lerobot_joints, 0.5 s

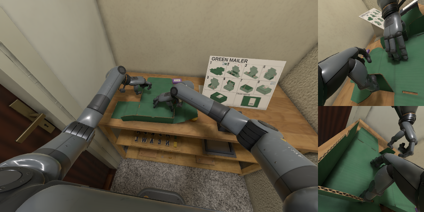R joints 55 23 -59 71 79 -52 -35, 612 50 16, 3 2 -100, 19 98 3, 96, tips 17 -12 121, 29 106 123, 6 108 124, -18 107 121. L joints 36 26 -9 70 72 -65 -53, 696 190 71, 17 -24 -96, -52 80 -30, 27, tips 20 -17 107, 27 -77 109, 6 -44 75, -13 -40 66. Torso joints 686. Base. Head 8 50. Camera 122 10 616, 64 9 -76, 14 -99 0
{"right_j1.pos": 54.5, "right_j2.pos": 23.4, "right_j3.pos": -59.2, "right_j4.pos": 71.0, "right_j5.pos": 78.7, "right_j6.pos": -51.6, "right_j7.pos": -35.3, "right_grip.pos": 100, "right_thumb_x.pos": 17.2, "right_thumb_y.pos": -12.0, "right_thumb_z.pos": 121.3, "right_index_x.pos": 29.1, "right_index_y.pos": 106.4, "right_index_z.pos": 123.3, "right_middle_x.pos": 5.6, "right_middle_y.pos": 108.4, "right_middle_z.pos": 124.2, "right_ring_x.pos": -18.0, "right_ring_y.pos": 106.9, "right_ring_z.pos": 121.4, "left_j1.pos": 35.8, "left_j2.pos": 26.3, "left_j3.pos": -9.1, "left_j4.pos": 69.5, "left_j5.pos": 71.5, "left_j6.pos": -65.1, "left_j7.pos": -52.6, "left_grip.pos": 28, "left_thumb_x.pos": 19.6, "left_thumb_y.pos": -17.0, "left_thumb_z.pos": 107.3, "left_index_x.pos": 26.7, "left_index_y.pos": -76.6, "left_index_z.pos": 109.0, "left_middle_x.pos": 5.6, "left_middle_y.pos": -43.8, "left_middle_z.pos": 75.1, "left_ring_x.pos": -13.1, "left_ring_y.pos": -40.3, "left_ring_z.pos": 66.4, "t1.pos": 685.5, "forward.pos": 0.0, "left.pos": 0.0, "turn_left.pos": 0.0, "pan.pos": 8.1, "tilt.pos": 50.1}

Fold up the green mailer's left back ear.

{"right_j1.pos": 54.5, "right_j2.pos": 22.6, "right_j3.pos": -59.6, "right_j4.pos": 69.0, "right_j5.pos": 79.0, "right_j6.pos": -51.8, "right_j7.pos": -36.0, "right_grip.pos": 91, "right_thumb_x.pos": 18.3, "right_thumb_y.pos": -7.7, "right_thumb_z.pos": 122.0, "right_index_x.pos": 28.8, "right_index_y.pos": 106.6, "right_index_z.pos": 123.4, "right_middle_x.pos": 5.6, "right_middle_y.pos": 97.3, "right_middle_z.pos": 127.2, "right_ring_x.pos": -17.8, "right_ring_y.pos": 107.1, "right_ring_z.pos": 121.3, "left_j1.pos": 38.3, "left_j2.pos": 22.2, "left_j3.pos": -11.7, "left_j4.pos": 63.4, "left_j5.pos": 71.8, "left_j6.pos": -62.7, "left_j7.pos": -56.6, "left_grip.pos": 30, "left_thumb_x.pos": 17.8, "left_thumb_y.pos": -13.9, "left_thumb_z.pos": 107.7, "left_index_x.pos": 26.6, "left_index_y.pos": -76.7, "left_index_z.pos": 108.9, "left_middle_x.pos": 5.6, "left_middle_y.pos": -43.8, "left_middle_z.pos": 75.2, "left_ring_x.pos": -13.1, "left_ring_y.pos": -40.2, "left_ring_z.pos": 65.7, "t1.pos": 684.8, "forward.pos": 0.0, "left.pos": 0.0, "turn_left.pos": 0.0, "pan.pos": 8.2, "tilt.pos": 50.0}
